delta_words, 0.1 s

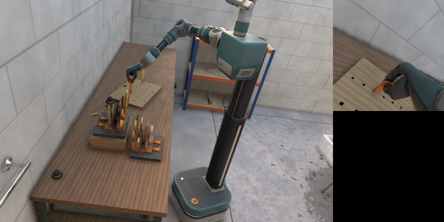R -146 836 1635, -4 100 1, -93 -4 36, 1, tips 15 38 124, 23 53 126, 6 54 125, -10 40 62, -21 40 56. Base. Camera 960, 7 54 84, 99 -13 0

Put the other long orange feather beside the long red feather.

R right 0 close 1t503519493i498489496m500493497r500500497l501501499 B500500500
